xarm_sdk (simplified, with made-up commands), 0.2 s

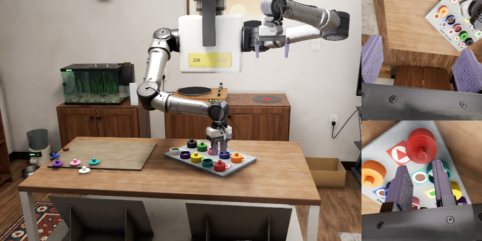R 444 81 103, 0 0 -100, 59 -81 0, 29. L 448 280 502, 0 0 -100, 0 -100 0, 94. Base. Camera 1930 242 705, -93 -20 -30, -20 98 -3
right.set_servo_cartesian([444.4, 81.2, 102.9, 180.0, 0.2, 36.2])
right.set_gripper_position(260)
left.set_servo_cartesian([447.7, 280.4, 502.0, 179.9, 0.0, 0.1])
left.set_gripper_position(850)
base.move(0.0, 0.0, 0.0)

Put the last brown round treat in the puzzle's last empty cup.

right.set_servo_cartesian([445.2, 81.2, 103.3, 180.0, 0.1, 36.2])
left.set_servo_cartesian([448.2, 280.3, 502.3, 180.0, 0.0, 0.1])
base.move(2.9, -50.0, 6.2)
